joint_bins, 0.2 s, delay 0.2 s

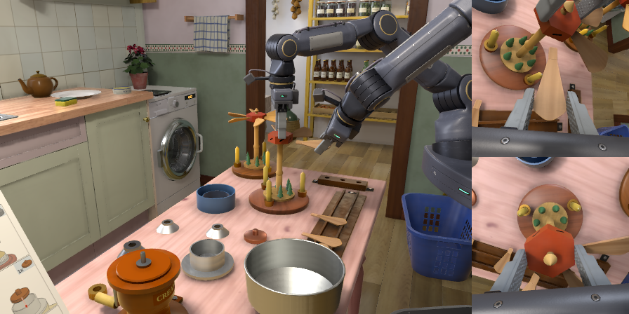R joints -15 58 1 45 -20 83 23, 633 -93 215, 0 -1 -100, -8 -100 1, 59. L joints -31 41 -24 98 -120 -38 121, 533 -24 196, 25 -65 -71, -48 -73 50, 40. Torso joints 514. Base. Camera 831 951 482, -7 -95 -31, -100 7 -1

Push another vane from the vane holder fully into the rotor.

128 128 128 128 128 128 128 115 127 128 128 128 128 128 128 2 128 128 128 128
